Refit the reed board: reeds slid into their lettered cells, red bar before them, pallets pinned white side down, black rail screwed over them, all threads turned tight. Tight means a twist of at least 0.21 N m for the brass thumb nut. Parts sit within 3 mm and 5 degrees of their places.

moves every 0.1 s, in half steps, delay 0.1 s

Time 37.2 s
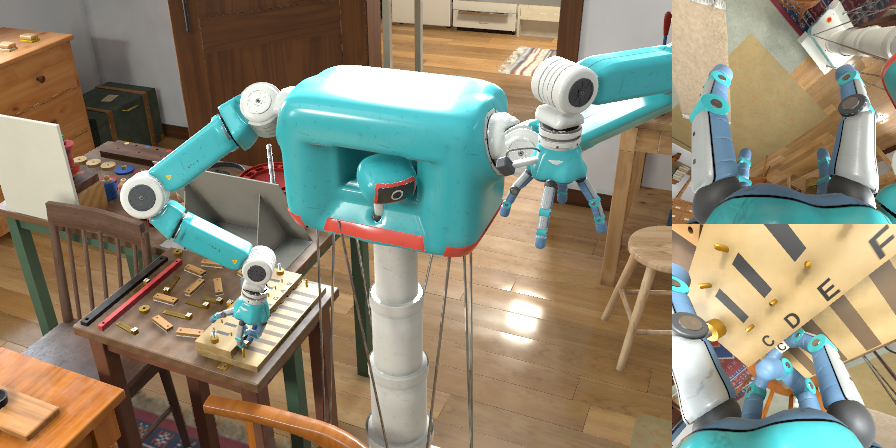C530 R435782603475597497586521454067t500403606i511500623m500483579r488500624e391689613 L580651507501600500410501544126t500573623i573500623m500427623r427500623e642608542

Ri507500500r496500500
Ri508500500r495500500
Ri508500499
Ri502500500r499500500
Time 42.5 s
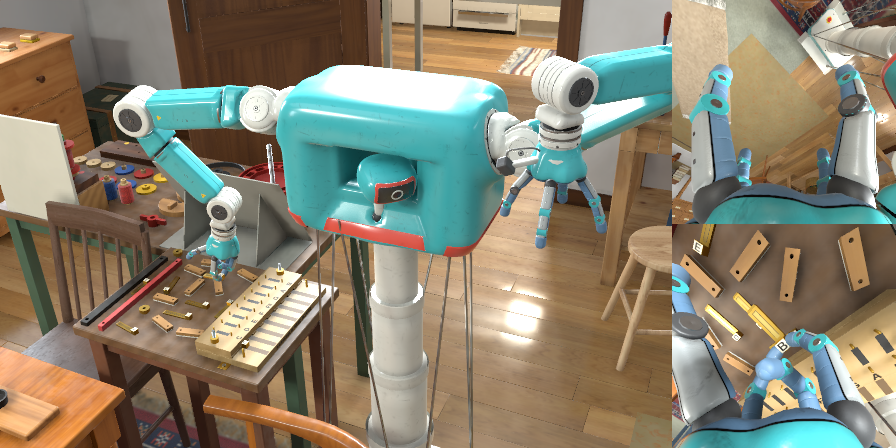C530 R417767654482598508589520458067t500403606i512500623m500483579r489500623e384658658 L580651507501600500410501544126t500573623i573500623m500427623r427500623e642608542

R609496492502502505500
R622502492502502505500
R623502493504502508500
R625502494504502508500e575654480
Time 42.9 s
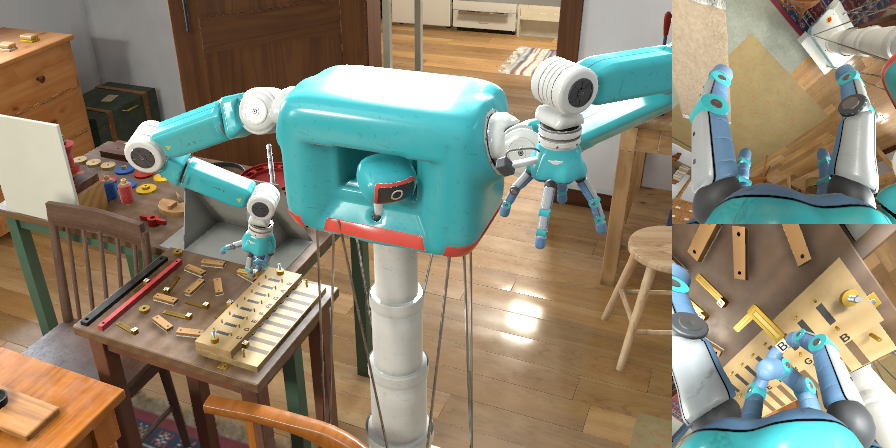C530 R437765652479597510588524458067t500403606i512500623m500483579r489500623e387678654 L580651506501600500410501544126t500573623i573500623m500427623r427500623e642608542

R622502492504502508500e593642484
R611508493502502507500e601618491
R594516493502502505500e597590496
R565544496
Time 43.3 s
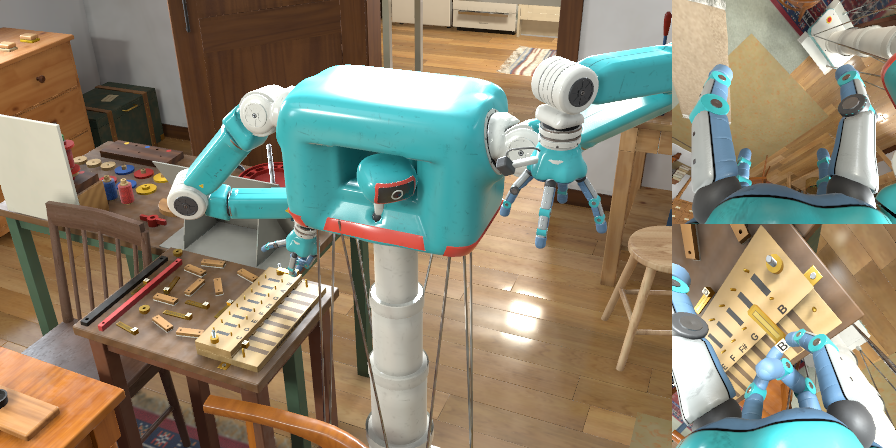C530 R463766651474596513585529457067t500403606i512500623m500483579r489500623e406709650 L580651507501600500410501544126t500573623i573500623m500427623r427500623e642608542

R537568498501500503500
R515566499
R504550499
R498528499
